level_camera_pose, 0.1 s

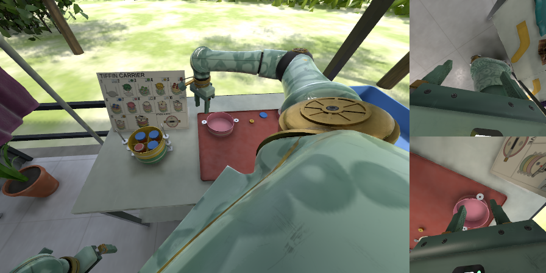R -13 419 508, -1 100 0, -66 -1 76, 55. L -357 616 -58, 0 100 0, 65 0 76, 110. Base. Head -50 52. Camera 1386, 0 78 62, 100 0 0
R497605377499600500434499576055 L411654235500600500565500576110 B500500500 E500500

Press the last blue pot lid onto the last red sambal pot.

R510606381499600500435500576055
